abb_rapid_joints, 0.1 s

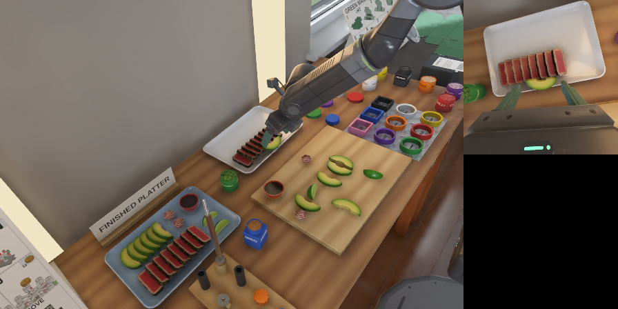R joints -9 49 85 -11 23 28, 682 15 67, 40 -1 -91, -16 -98 -6, 83. Torso joints 465. Base. Camera 245 641 693, 53 -52 -67, -77 -63 -12
MoveAbsJ [-8.8,48.8,84.5,-10.8,23.4,28.0], vmax, fine, tool0;
g_MoveTo 83.4;
Set_torso [464.9];
Set_base [0.0,0.0,0.0];

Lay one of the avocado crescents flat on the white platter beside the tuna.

MoveAbsJ [-8.8,49.8,84.0,-11.9,23.3,28.9], vmax, fine, tool0;
Set_base [-0.1,0.0,0.0];
